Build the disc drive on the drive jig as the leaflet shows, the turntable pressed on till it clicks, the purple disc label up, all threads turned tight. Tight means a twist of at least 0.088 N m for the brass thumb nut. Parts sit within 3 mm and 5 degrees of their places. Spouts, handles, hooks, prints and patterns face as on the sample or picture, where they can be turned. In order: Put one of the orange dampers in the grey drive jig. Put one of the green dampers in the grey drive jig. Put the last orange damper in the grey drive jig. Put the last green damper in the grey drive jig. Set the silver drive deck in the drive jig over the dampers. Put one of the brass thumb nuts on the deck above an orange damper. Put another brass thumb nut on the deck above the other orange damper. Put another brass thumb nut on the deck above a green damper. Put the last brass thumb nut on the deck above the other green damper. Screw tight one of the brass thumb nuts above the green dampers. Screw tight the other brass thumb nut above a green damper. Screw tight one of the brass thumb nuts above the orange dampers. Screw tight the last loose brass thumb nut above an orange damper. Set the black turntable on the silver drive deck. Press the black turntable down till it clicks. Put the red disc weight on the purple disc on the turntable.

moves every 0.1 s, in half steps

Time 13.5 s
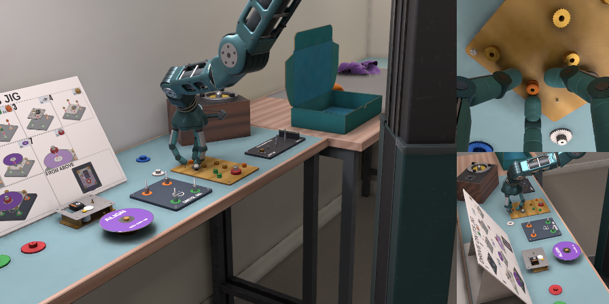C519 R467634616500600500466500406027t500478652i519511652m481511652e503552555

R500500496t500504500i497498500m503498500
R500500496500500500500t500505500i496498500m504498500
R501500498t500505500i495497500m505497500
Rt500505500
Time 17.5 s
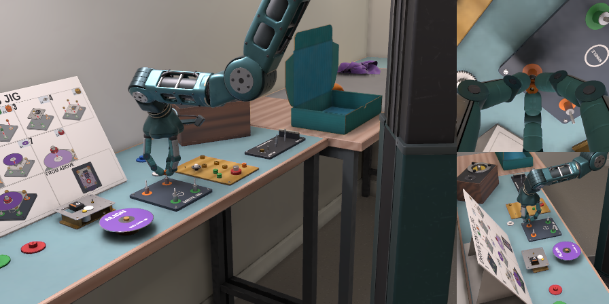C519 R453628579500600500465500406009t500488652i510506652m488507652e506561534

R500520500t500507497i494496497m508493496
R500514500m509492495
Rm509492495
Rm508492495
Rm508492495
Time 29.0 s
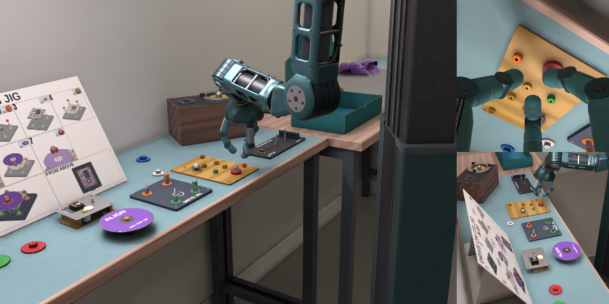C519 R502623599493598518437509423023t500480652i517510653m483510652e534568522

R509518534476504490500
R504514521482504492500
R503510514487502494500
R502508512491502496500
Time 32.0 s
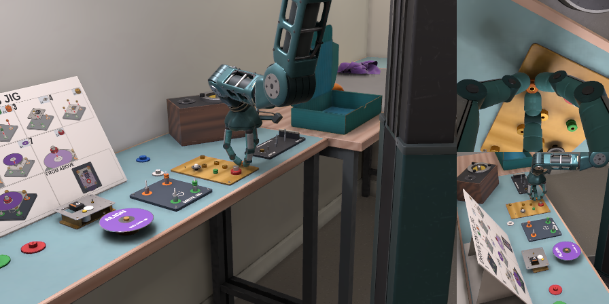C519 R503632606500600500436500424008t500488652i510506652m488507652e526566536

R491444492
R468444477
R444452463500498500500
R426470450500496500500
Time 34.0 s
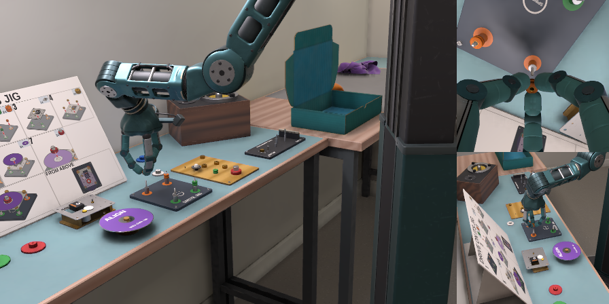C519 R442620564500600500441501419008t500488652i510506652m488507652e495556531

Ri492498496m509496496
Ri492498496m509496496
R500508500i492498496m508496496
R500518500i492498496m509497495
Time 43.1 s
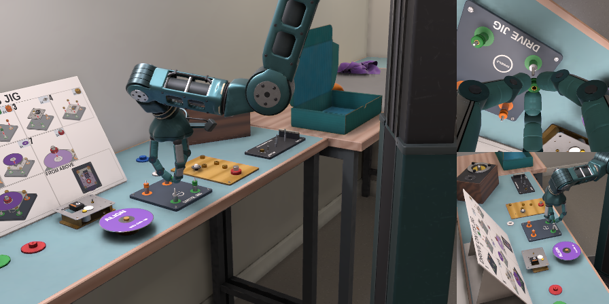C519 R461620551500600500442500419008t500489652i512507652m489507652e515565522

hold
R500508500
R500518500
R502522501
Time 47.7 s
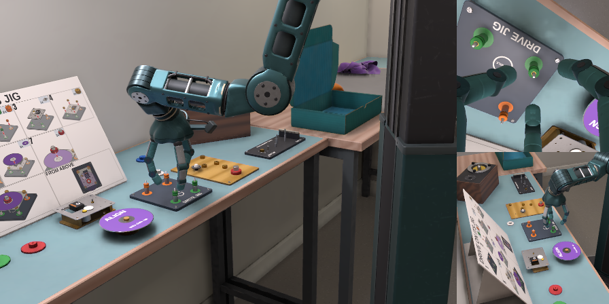C519 R461622551500600500442500419052t500472653i533519657m467519657e515565523

R496496500501496503500i509505501m491505501
R490494498502490505500i509505500m491505500
R482490496502482510500i509505500m491505500
R475488493505474513500i509505500m491505500
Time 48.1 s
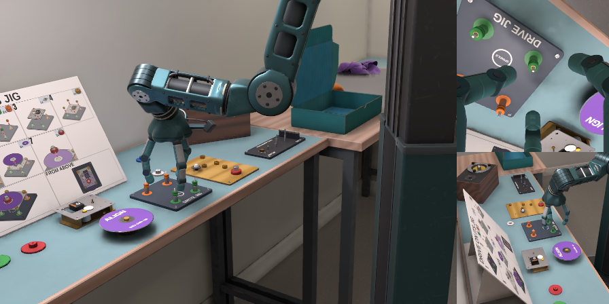C519 R459620551496600501447499415070t500472653i544525658m456526658e516566522

R469486491506468516500i509505499m491505499
R465484491508466517500i509505499m491505499
R462484492508464517500i509505499m491505499
R462486492510464517500i509505498m491505498
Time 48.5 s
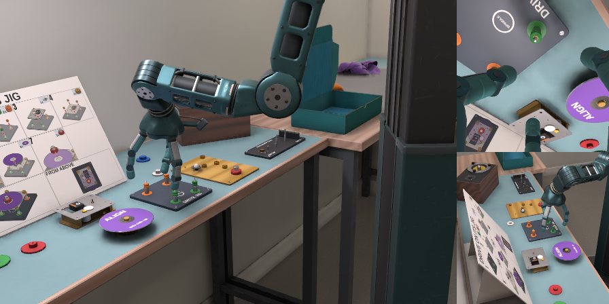C519 R452617549485599503469499405087t500472653i555532657m445532657e520567520

R463486490510464517500i507504498m492505498
R463486490511466516500i506504498m493504498
R463488490513466515500i506504498m493504498
R460490491513464515500i506504498m494504498
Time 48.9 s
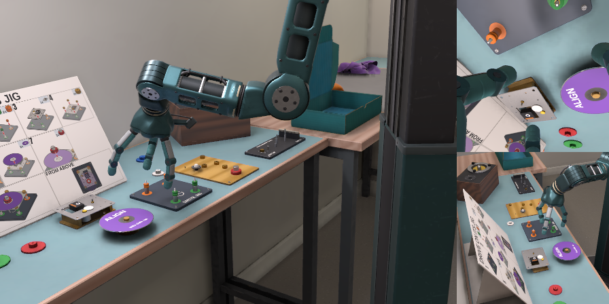C519 R445615548475597505490503401098t500472652i562536655m437537655e523567519

R458492491514464513500i505503498m495503498
R458494491515464511500
R460498491516464509500m498501499
R460500491516464509500
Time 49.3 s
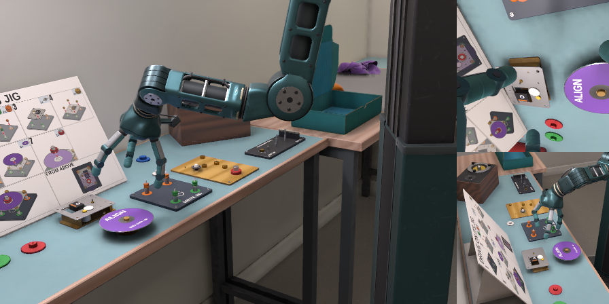C519 R435613546464593508518515403107t500473652i568539653m431540653e524567519

R456504492515464505500
R454508491515464500500
R451512492513464495500
R449516493513464490500
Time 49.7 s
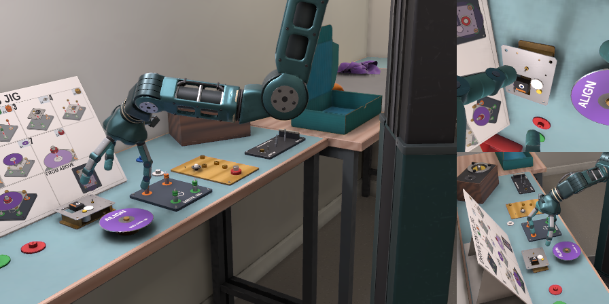C519 R426615544462592508542525413108t500472652i568539653m430540653e521567519

R447520497509466484500
R446522498507468479500
R447524501503472473500
R449526502500476470500
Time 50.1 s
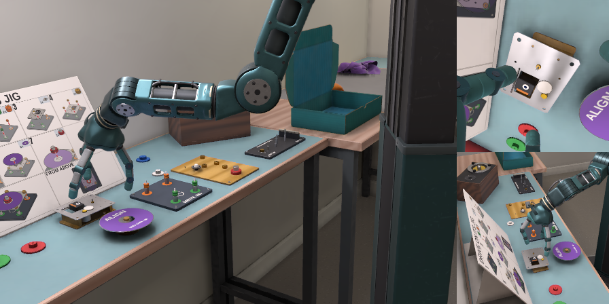C519 R415619543474597505564521426108t500472652i568539653m430540653e507563521

R455526502498482471500
R464522502496486474500
R473518501496490479500
R480512500496492483500
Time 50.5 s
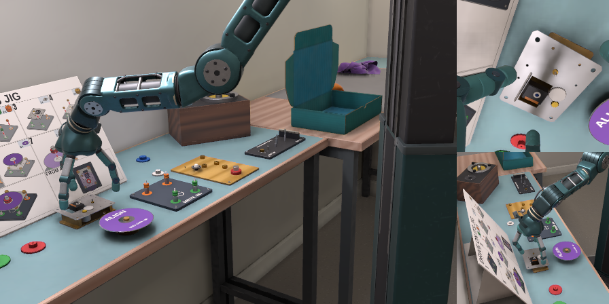C519 R408624544493600502575506434108t500472652i568539653m430540653e489553523

R487510501498494488500
R488506502500496491500
R493504501
hold
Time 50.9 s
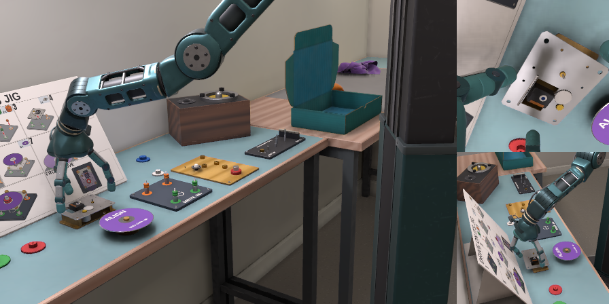C519 R406626544500600501577501436108t500472652i568539653m430540653e481546524

hold
hold
R500512500498498499500
R500526500
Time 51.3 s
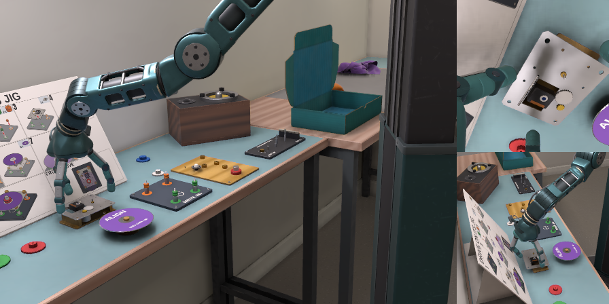C519 R405627544500600500577500436108t500472652i568539653m430540653e480546525

R500532500
R503530499
R504524495
R509520493
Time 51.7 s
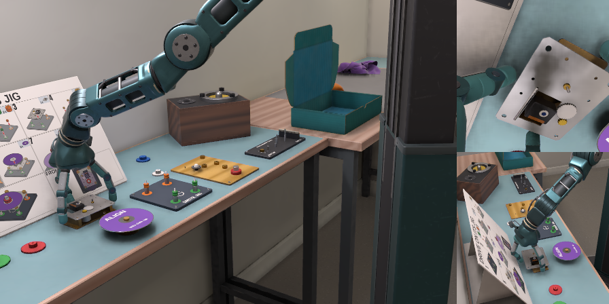C519 R406632544500600500577500437108t500472652i568539653m430540653e476542525

R507510494499500502500
hold
hold
hold
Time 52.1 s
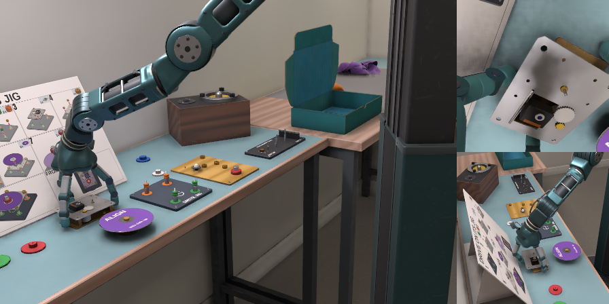C519 R407634543500600500578500437108t500472652i568539653m430540653e477543525

Ri498499500m501500499
Rm501499500
Ri497499500m502499500
Ri497498500m503498500
hold
Ri497498500m503498500
Rm503498500
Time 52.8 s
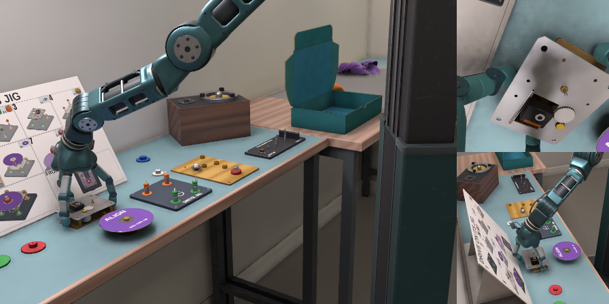C519 R407634543500600500577500437100t500472653i563536653m435538653e477543525

Ri497498500m503498500
Rm503498500
Ri497498500m503498500
Rm503498500
Rm503498500
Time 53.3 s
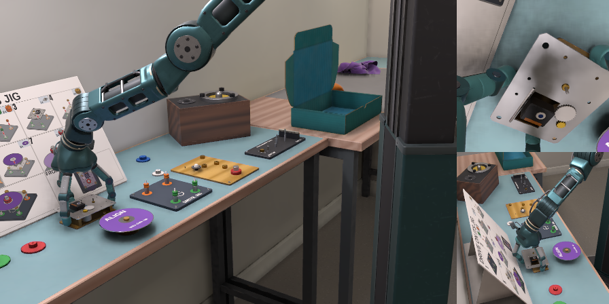C519 R407634543500600500577500437095t500472653i559534653m439535653e477543525

Ri498499500m504498500
Ri498499499m504498500
Rm505497500
Rt500501500i497498500m505497501
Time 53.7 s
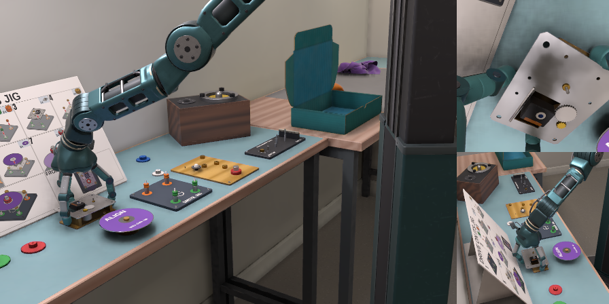C519 R407634543500600500577500437093t500472653i559534652m441534652e477543525

Rt500502500i496498501m506497501
Rt500503499i495497501m506496501
hold
hold
hold
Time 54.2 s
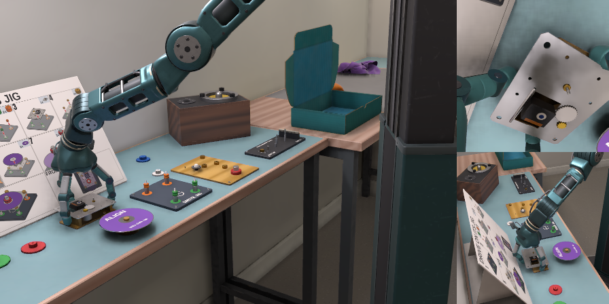C519 R407634543500600500577500437091t500474652i559534652m441534652e477543525

R500498500
R500496500
R500494500
R500494500
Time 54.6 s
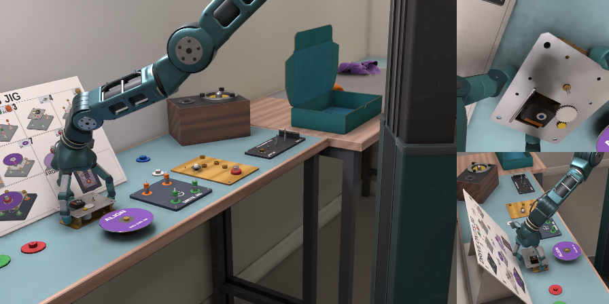C519 R407633543500600500577500437091t500474652i559534652m442534652e478543525

R500492500
R500488500
R500488500
hold
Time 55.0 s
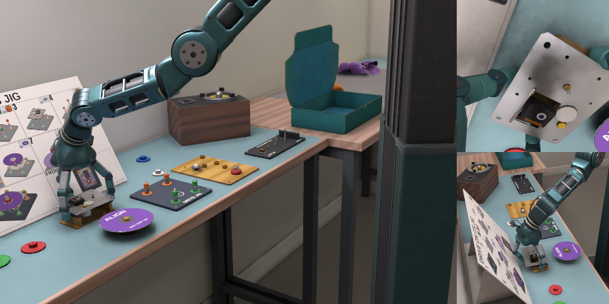C519 R407631543500600500577500437091t500474652i559534652m442534652e480545525

hold
R500498500
R500498500
hold
R500498500
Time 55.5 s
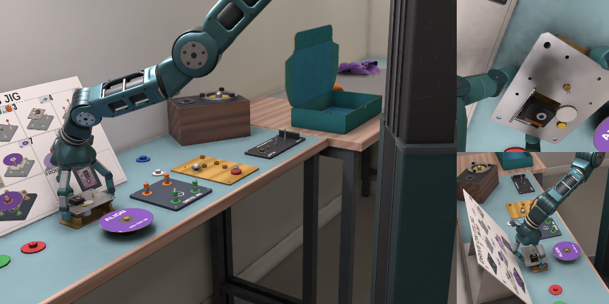C519 R407631543500600500577500437091t500474652i559534652m442534652e480546524

R500484500
R502470501
R513460506500510500500
R528460512500520500500
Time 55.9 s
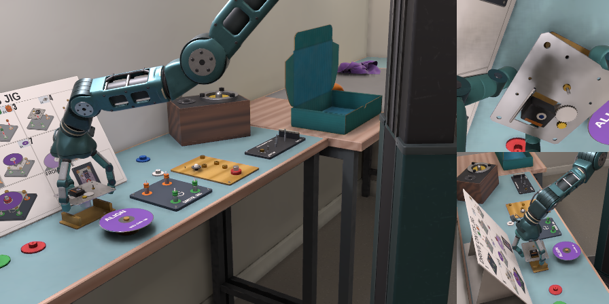C519 R408625543499600500575500434091t500474652i559534652m442534652e484549524

R541470520500530500500
R548484525501536498500
R552494527499538497500
R552498527498540499500
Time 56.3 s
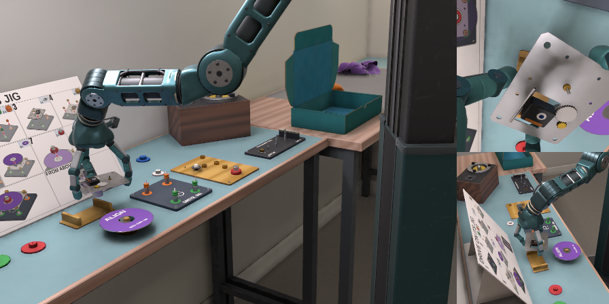C519 R418622548500600499556500417091t500474652i559534652m442534652e492555524

R552500525500540500500
R552500525501540498500
R552500525501540498500
R552502525500540500500
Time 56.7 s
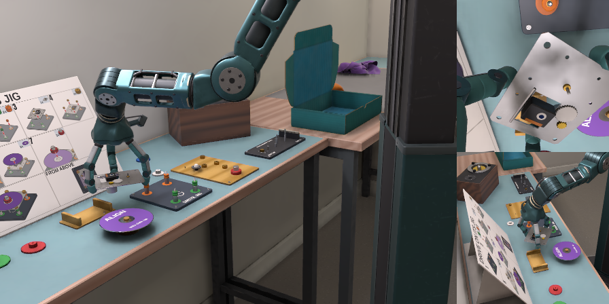C519 R429622553499600500530500405091t500474652i559534652m442534652e498558525

R550502526500540500500
R550502526501540498500
R548500525501540498500
R549500523501540498500
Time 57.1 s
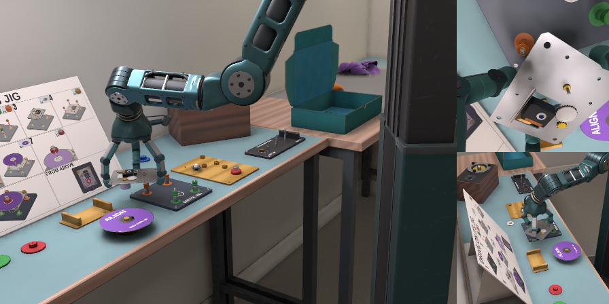C519 R437622558499600500506500400091t500474652i559534652m442534652e503561526

R549500523500540500500
R549500523500538500500
R549502523498538499500
R547500523499540497500
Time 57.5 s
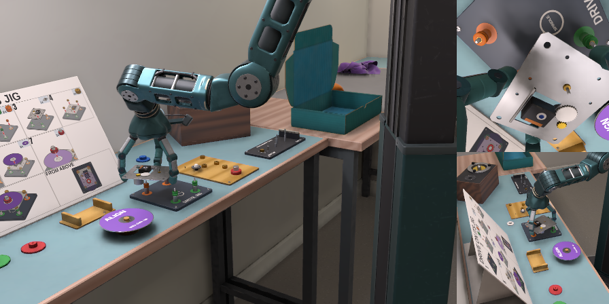C519 R447622563499600500478500402091t500474652i559534652m442534652e507562527

R547502523501540498500
R544500524500540500500
R541500522500536500500
R536500518500532500500
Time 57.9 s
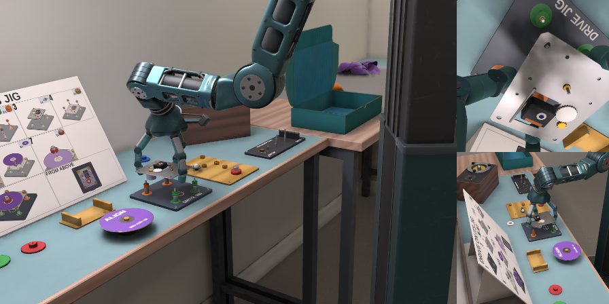C519 R457623568499600500449500414091t500474652i559534652m442534652e510563528

R528502512501522498500
R518500508499516497500
hold
R502500501
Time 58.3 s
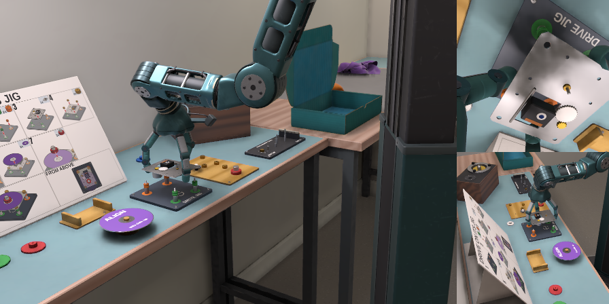C519 R461623569500600500441500419091t500474652i559534652m442534652e511563529

R500500500500500500500
hold
R500500500
R500512500
R497522501502498501500
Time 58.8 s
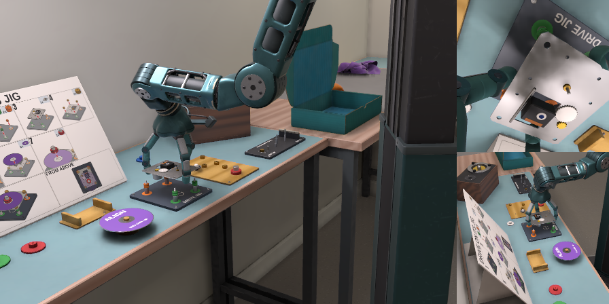C519 R461624569500600500441500419091t500474652i559534652m442534652e511563529

R497528501
R498528499
R498522499499500502500
R498516499
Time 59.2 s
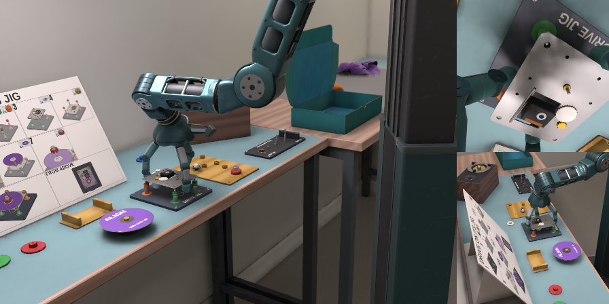C519 R460629570499600500442500419091t500474652i559534652m442534652e510563529

R500512500
R500512500
R500512500
R500510500
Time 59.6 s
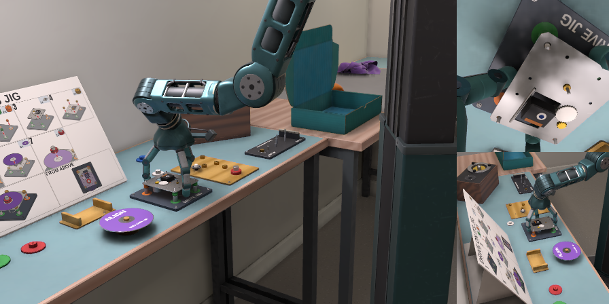C519 R460632569499600500442500419091t500474652i559534652m442534652e510563529

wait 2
R500502500
hold
Rt500498501i500500501m499500500
Rt500490503i502501501m497502500
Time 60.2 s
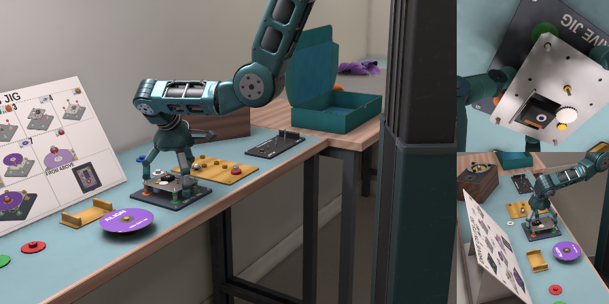C519 R460632569499600500442499419091t500474652i559534652m442533652e510563529

Rt500474505i506504501m492504501
Rt500457503i510506501m489507501
Rt500457499i511506500m489507500
Rt500468495
